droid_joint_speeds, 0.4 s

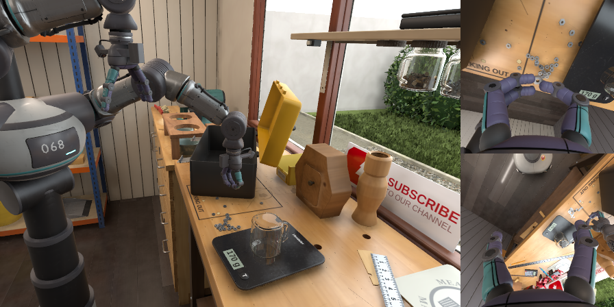R joints 143 -11 56 41 155 106 135, 325 23 357, 0 0 -100, 0 100 0, 83, tips 0 -50 96, 8 49 97, -8 49 97. L joints 120 -1 -20 66 21 -57 128, 429 255 101, 0 0 -100, 86 -51 0, 4, tips 0 8 84, 8 -8 86, -8 -6 84. Torso joints 390. Camera 722 -346 462, -42 83 -37, 89 46 3

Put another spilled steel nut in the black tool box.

[0.00, 0.00, 0.00, 0.00, 0.00, 0.00, 0.00, 0.00, 0.000, 0.000, 0.000, 0.000, 0.000, 0.000, 0.000, 0.000, 0.000, 0.28, 0.12, -0.09, 0.23, -0.07, -0.04, -0.18, 0.99, 0.000, 0.000, 0.000, 0.000, 0.002, -0.003, 0.000, 0.000, 0.000, 0.000]
